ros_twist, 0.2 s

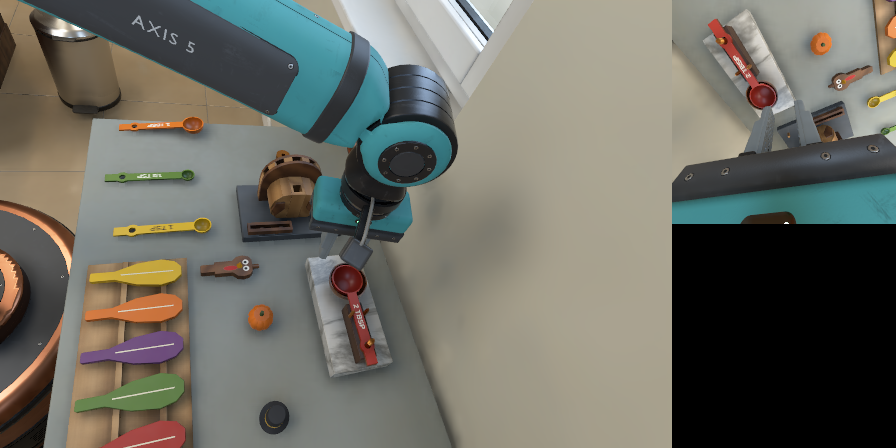R 729 -115 905, 1 2 -100, -99 12 0, 27. Camera 577 -365 1322, 29 55 -78, 96 -12 27

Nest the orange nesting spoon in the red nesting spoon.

twist: {linear: {x: -0.151, y: 0.186, z: -0.008}, angular: {x: 0.04, y: -0.01, z: -0.66}}
gripper: {position: 0.027}
